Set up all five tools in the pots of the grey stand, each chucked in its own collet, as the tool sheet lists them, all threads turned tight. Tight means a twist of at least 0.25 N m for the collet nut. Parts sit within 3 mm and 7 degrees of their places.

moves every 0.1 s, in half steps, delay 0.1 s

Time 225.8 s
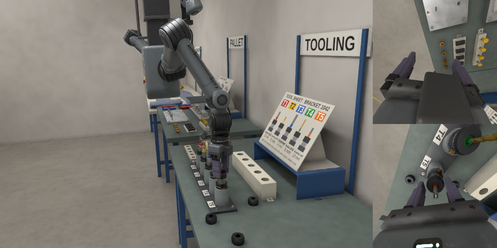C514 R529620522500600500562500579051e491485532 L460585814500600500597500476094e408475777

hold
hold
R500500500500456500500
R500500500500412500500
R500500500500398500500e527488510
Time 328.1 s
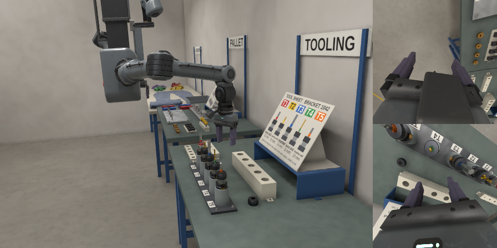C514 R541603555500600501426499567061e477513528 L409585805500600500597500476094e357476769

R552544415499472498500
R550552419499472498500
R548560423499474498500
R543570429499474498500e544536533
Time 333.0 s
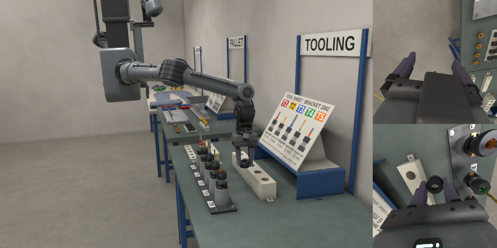C514 R554617543500600500401500487041e487519535 L409585805500600500597500476094e357476769

R478480575500464500500
R477480576501466502500
R478478575501466502500
R478480575501464502500e509482509
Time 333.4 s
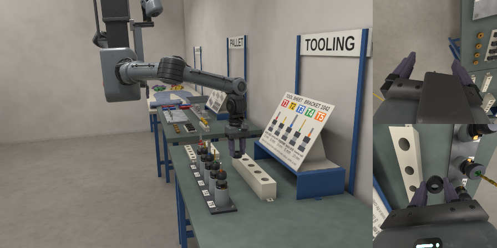C514 R549612562500600499409500458041e486517534 L409585806500600500597500476094e357476769

R478480575501464502500
R478478575500466500500
R478480575500466500500
R477480576500464500500
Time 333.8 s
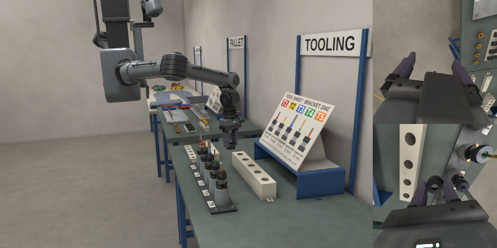C514 R544608579500600499424500435041e490514538 L409585805500600500597500476094e357476769

R475480575501464502500
R471480573501466502500
R465480570500466500500e518482521
R458480568500466500500e517464527
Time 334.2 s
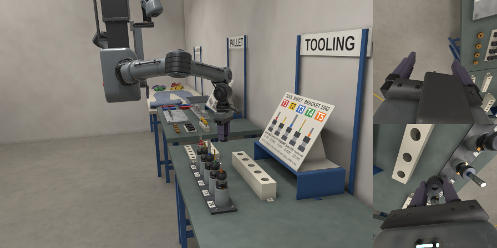C514 R539604593500600500441500419041e493512541 L409585805500600500597500476094e357476769

R453482564501464502500e514464522
R448482558501464502500e511478519
R444482556500466500500e513484521
R440484554500466500500e513486521
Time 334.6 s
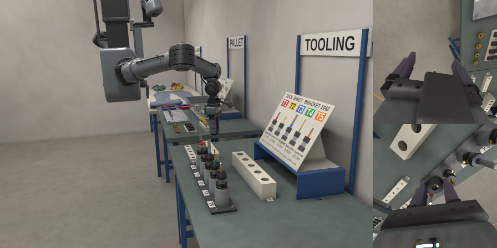C514 R527599609500600500468500405041e497505548 L409585805500600500597500476094e357476769

R442486552501464502500e514486522
R450496544501464502500
R459508535500468500500
R474516522500474500500
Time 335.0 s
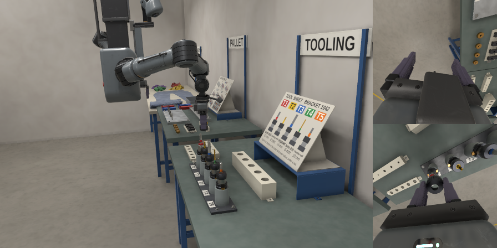C514 R516598618500600500492500400041e500503552 L409585805500600500597500476094e357476769

R490516510500482500500
R498510501501490502500
R500504500
R500500500500500500500
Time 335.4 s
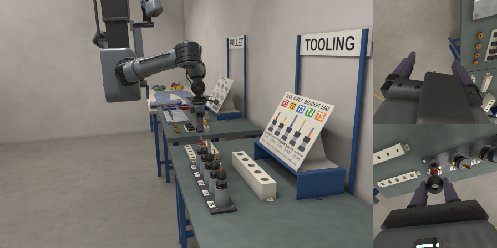C514 R512601621500600500507500400041e502504554 L409585806500600500597500476094e357476769

hold
hold
R502516499
R502532499
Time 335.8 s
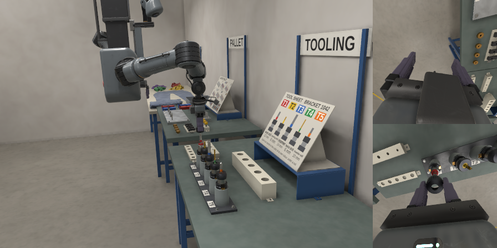C514 R512601621500600500507500400041e502504554 L409585805500600500597500476094e357476769

R500538500
R500538500
R500540500
R500538500e508516511
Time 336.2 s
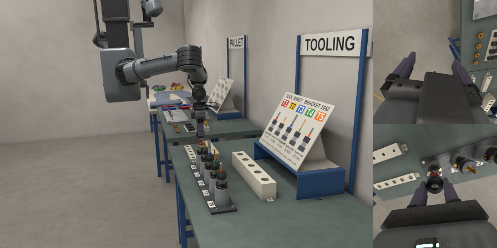C514 R513610621500600500507500400041e504510556 L409585805500600500597500476094e357476769

R500534500
R500528500
R500524500
R500518500
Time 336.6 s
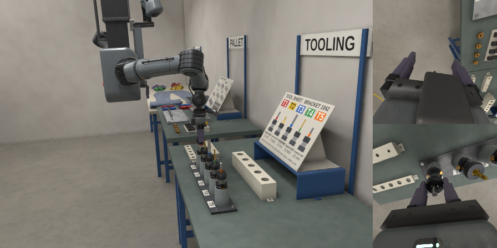C514 R512617621500600500507500400041e505513557 L409585806500600500597500476094e357476769

R500516500
R500512500
R500506500
hold
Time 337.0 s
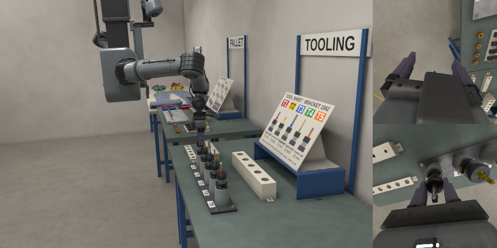C514 R513620621500600500507500400041e506515558 L409585805500600500597500476094e357476769

hold
R500504500500542500500
R500504500500582500500
R500504500500596500500e500508500
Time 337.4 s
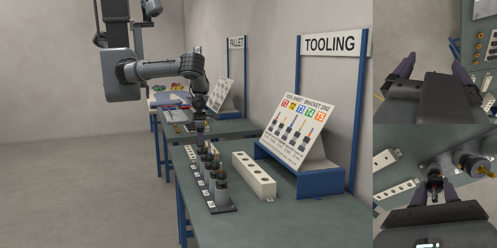C514 R513620621500600500477500403041e505516557 L409585805500600500597500476094e357476769

R500504500500598500500
R500504500500598500500
R501504502500598500500
R501504502500598500500e499512498
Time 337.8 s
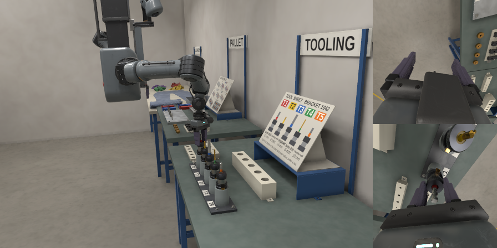C514 R512620621500600500423500436041e505518556 L409585805500600500597500476094e357476769

R501504502500598500500
R501502502500600500500
R501502502500600500500e499512496
R501502502500598500500
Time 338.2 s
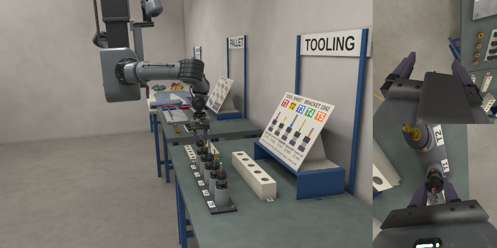C514 R512620621500600500401500514041e504521555 L409585805500600500597500476094e357475769

R503502500500598500500
R503502500499598498500e500506497
R503502500499598498500
R503502500502598499500
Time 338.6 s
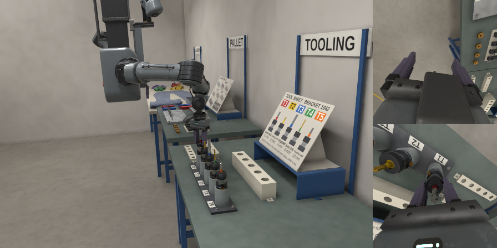C514 R512620621500600500430500571041e504522555 L409585805500600500597500476094e357476769

R503502500502592499510
R503502500500564500500e500502500
R503502500500534500500
R504502499499514498500
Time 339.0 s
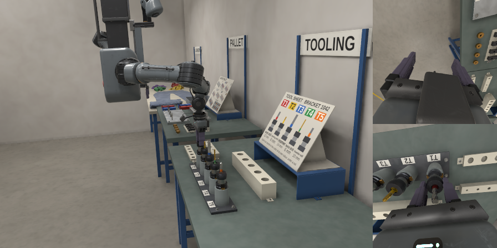C514 R512620621500600500479500598044e504524554 L409585805500600500597500476094e357476769

R502502499500504500500
R500500500
hold
hold
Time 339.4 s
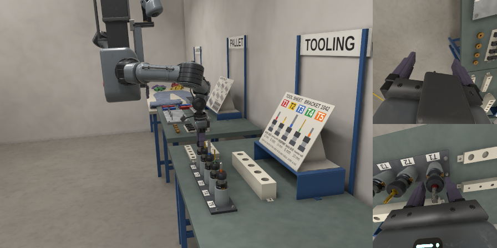C514 R513621621500600500482500598051e504524554 L409585805500600500597500476094e357476769

hold
R500500500500456500500
R500500500500410500500
R500500500500394500500e505486506
R500500500500394500500
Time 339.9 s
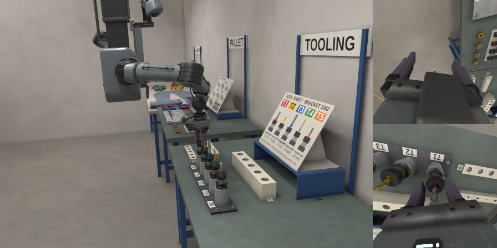C514 R513621621500600500434500575051e504523555 L409585806500600500597500476094e357476769

R500498500500394500500
R498500501500394500500
R500500500500394500500e502488503
R500500500500394500500
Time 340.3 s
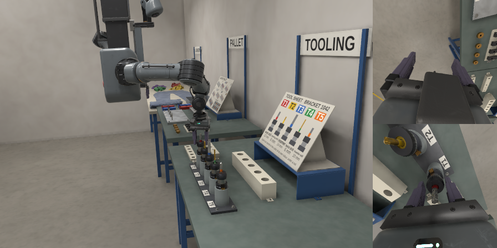C514 R513621621500600500400500504051e505521555 L409585806500600500597500476094e357476769

R500500500500394500500
R500500500500394500500e503486508
R500500500500394500500
R500500500500394500500
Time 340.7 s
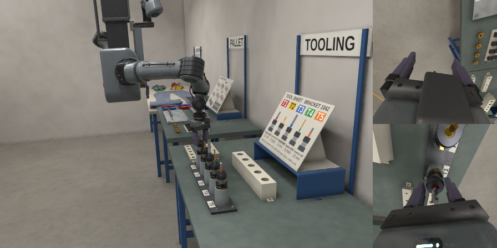C514 R513621621500600500428500430051e505518557 L409585805500600500597500476094e357476769

R500500500500394500500e503486508
R500500500500394500500
R500500500500394500500
R500500500500394500500e502484506
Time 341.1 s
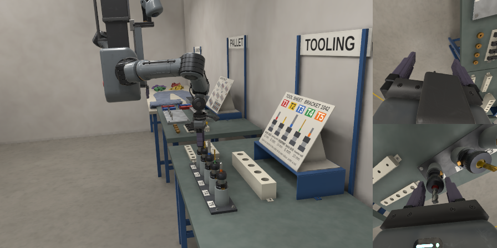C514 R513621621500600500491500400051e506516558 L409585806500600500597500476094e357476769

R500500500500392500500
R500500500500394500500
R500500500500394500500
R500500500500394500500e500504500
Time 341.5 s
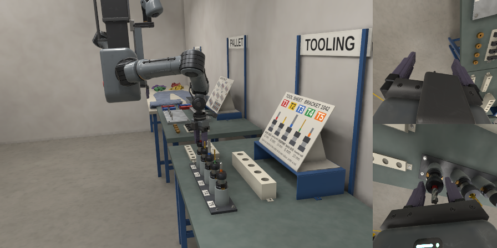C514 R513621621500600500566500425051e506513559 L409585805500600500597500476094e357476769

R500498500500394500500
R500500500500394500500
R500500500500394500500e499502498
R500500500498392501500
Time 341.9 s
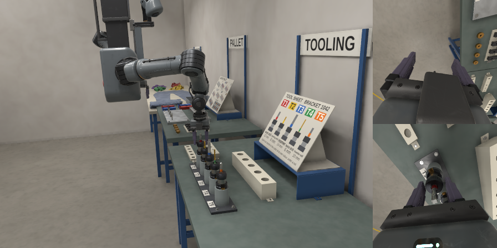C514 R513620621501600500600499507051e506513559 L409585806500600500597500476094e357476769

R500500500498394501500
R500500500500394500500
R500500500501394502500
R500500500500400500460
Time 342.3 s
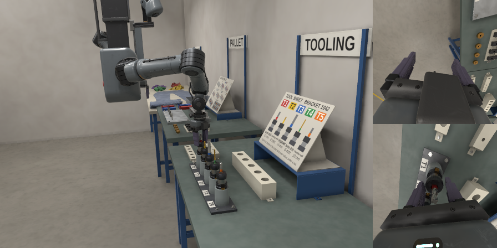C514 R513620621500600500571500571051e506512559 L409585806500600500597500476094e357476769

R500500500500430500460
R500500500500466500460
R500500500500488500500
R500500500500496500460
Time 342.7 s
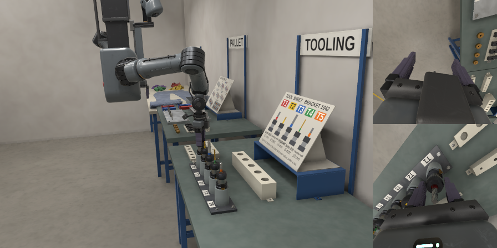C514 R513621621500600500533500594040e506511560 L409585805500600500597500476094e357476769

R500500500500500500490
R500500500500500500490
R500500500500500500490
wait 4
R500500500500546500500
R500500500500592500500
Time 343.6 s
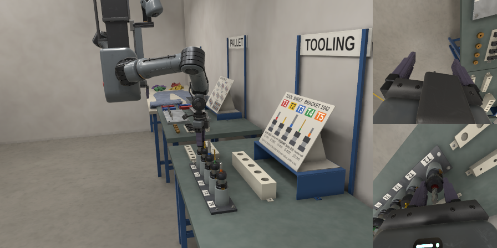C514 R513621621500600500537500593040e506511560 L409585805500600500597500476094e357476769

R500500500500606500500
R501500502500606500500e499510496
R501500502500606500500
R501500502500606500500
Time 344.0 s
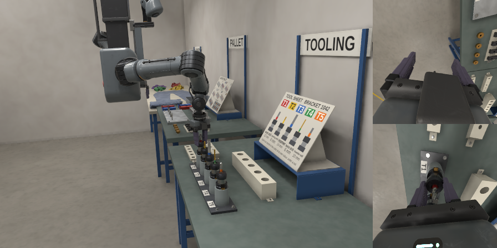C514 R512621621500600500593500538040e506514559 L409585805500600500597500476094e357476769

R501500502502606499500
R501500502502606499500e498510497
R503500500500608500500
R503500500500608500500
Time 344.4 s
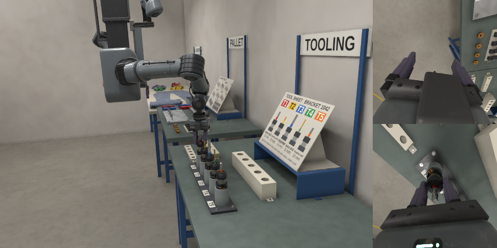C514 R512621621499600500586500449040e505517557 L409585805500600500597500476094e357476769

R503500500500608497500
R503500500500606497500e498508497
R504500502500606500500
R504500499499606498500
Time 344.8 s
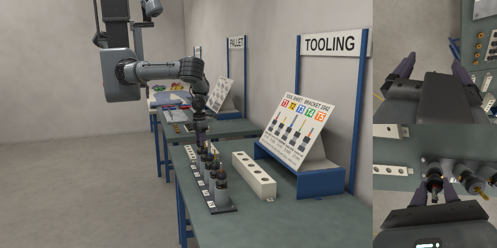C514 R512621621500600500532500405040e505519556 L409585805500600500597500476094e357476769

R504500499499606498500
R504500499499608498500e499508496
R504500499499608498500
R504500499499608498500
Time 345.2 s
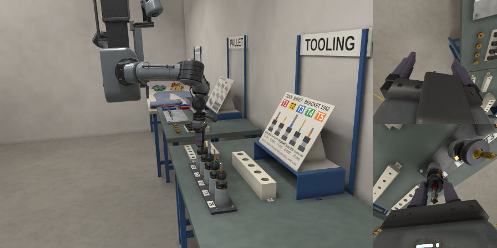C514 R512621622500600500453500412040e504522555 L409585806500600500597500476094e357476769

R503500498499608498500
R502500499499606498500e498506494
R502500499500606500500e500500500
R502500499500606500500e504488505
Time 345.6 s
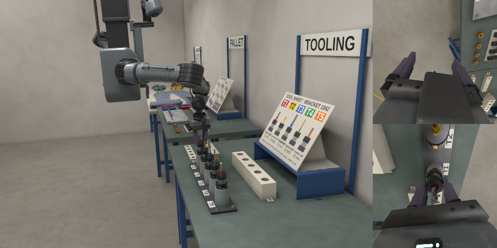C514 R512621622500600500401500484040e504524555 L409585806500600500597500476094e357476769

R502500499500608500500
R502500499500606500500e500500500
R502500499500606500500
R502500499500608500500
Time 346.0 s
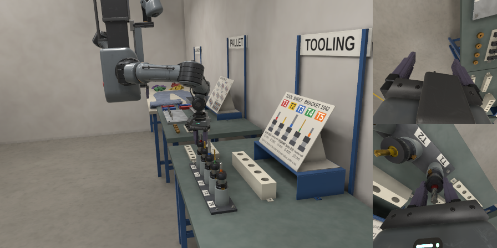C514 R513621622500600500415500552040e504524555 L409585806500600500597500476094e357476769

R502500499499608498500
R500500500500600500511
R500500500500568500500e499504498
R500500500499534498500
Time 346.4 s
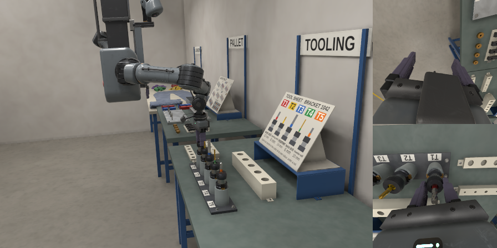C514 R513621621500600500478500598040e503527554 L409585805500600500597500476094e357476769

R500500500500514500500
hold
hold
hold
hold
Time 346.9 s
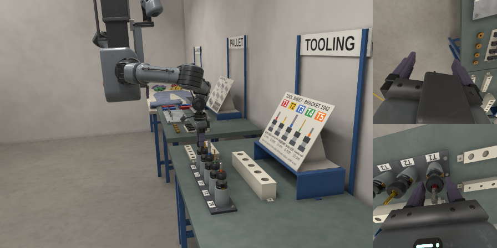C514 R513621621500600500484500599051e503527554 L409585805500600500597500476094e357476769

R500500500500454500500
R500500500500408500500e504488505
R500500500500396500500
R500500500500394500500
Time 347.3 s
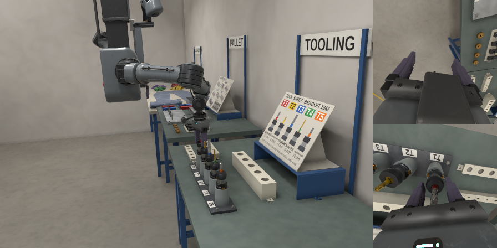C514 R513621621500600500435500576051e504525554 L409585805500600500597500476094e357476769

R500500500500394500500
R500500500500394500500e502484503
R500500500500394500500
R500498500500394500500
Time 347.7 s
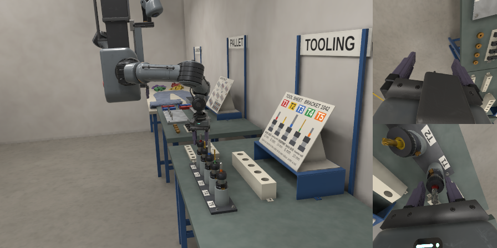C514 R513621621500600500400500506051e504523555 L409585805500600500597500476094e357476769

R500500500500394500500
R500500500500394500500e502488503
R500500500500394500500
R500500500500394500500e502486503
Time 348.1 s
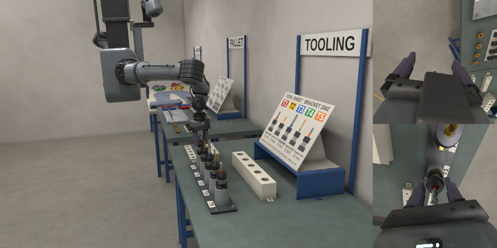C514 R513621622500600500427500431051e505521556 L409585805500600500597500476094e357476769

R500500500500394500500
R500500500500394500500
R500500500500394500500e503484508
R500500500500394500500
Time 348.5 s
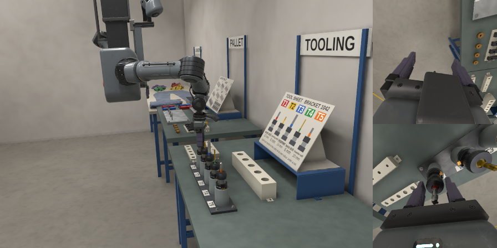C514 R512621621500600500490500401051e505519556 L409585805500600500597500476094e357476769

R503498500500394500500
R500500500500394500500
R500500500500394500500e503482508
R499500498500394500500
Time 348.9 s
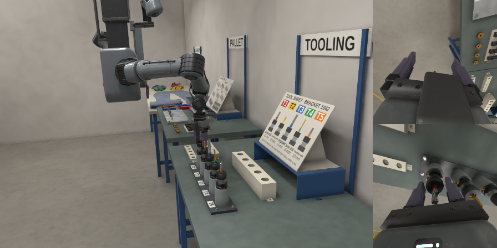C514 R513621621500600500565500424051e506516558 L409585805500600500597500476094e357476769

R500500500500394500500
R500500500500394500500e501500504
R500500500500394500500e499506498
R500500500500394500500
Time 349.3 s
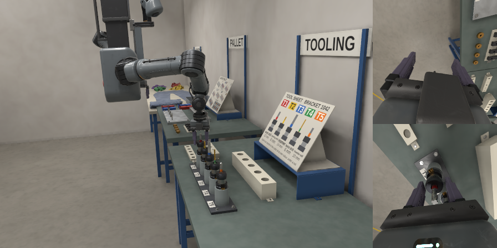C514 R513621621500600500600500505051e506514559 L409585806500600500597500476094e357476769

R500500500500394500500
R500500500498394501500
R500500500498394501500
R500500500500400500460e501482509
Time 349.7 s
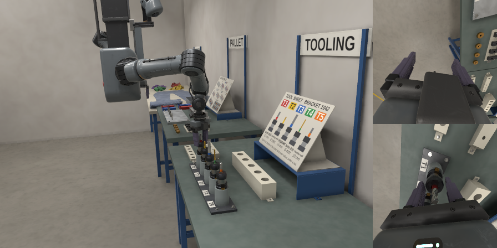C514 R513621622500600500565500576051e506512560 L409585806500600500597500476094e357476769

R500500500500432500460
R500498500500466500460
R500500500500486500500
hold
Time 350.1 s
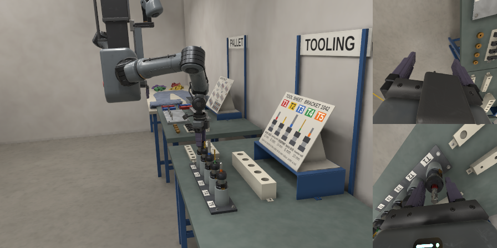C514 R513621621500600500536500593051e506510561 L409585805500600500597500476094e357476769

R500500500500500500460
R500500500500502500490
R500500500500502500490
R500500500500500500490
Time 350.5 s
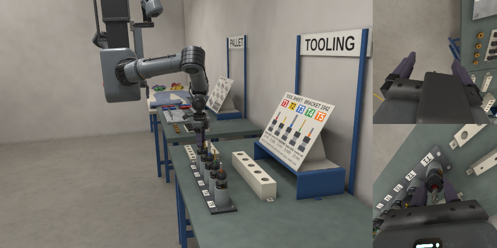C514 R513621621500600500536500593041e506510561 L409585805500600500597500476094e357476769

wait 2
R500500500500546500500
R500500500500590500500
R500500500500604500500
R501500502500606500500e499512491
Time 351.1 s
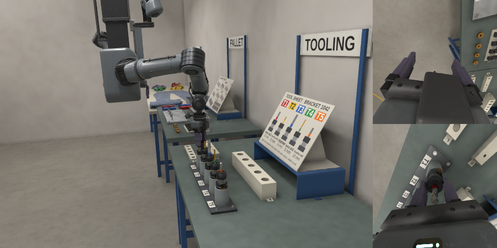C514 R513621621500600499572500570041e506513559 L409585805500600500597500476094e357476769

R501500502502608499500
R501500502502606499500
R501500502502606499500e497510492
R502500503502606499500
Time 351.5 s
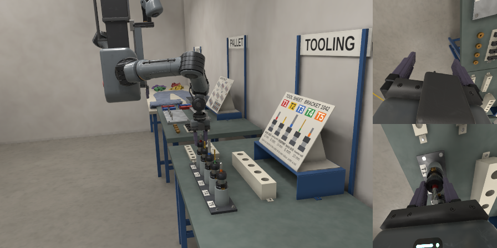C514 R512621621500600500600500506041e506515558 L409585805500600500597500476094e357476769

R502500503500606500500
R504500502500606500500
R504500502500606497500e497512492
R504500502500608497500
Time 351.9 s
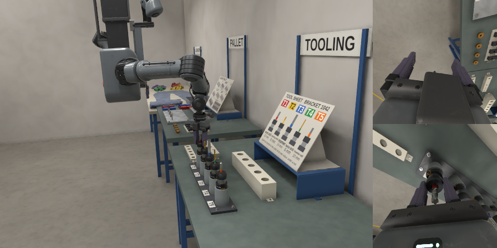C514 R512621621499600500573500432041e505518557 L409585805500600500597500476094e357476769

R504500502500608497500e499508498
R506500501499606498500
R504500499500606500500
R504500499500606497500
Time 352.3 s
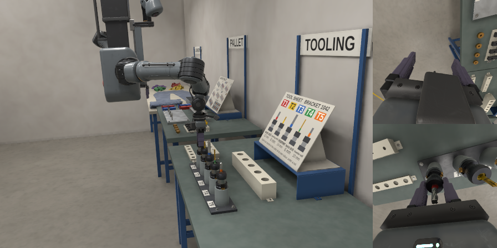C514 R512621621499600500491500400041e505521556 L409585806500600500597500476094e357476769

R504500499499608498500e499508496
R504500499499608498500
R504500499499606498500
R503500498500606500500e498508497
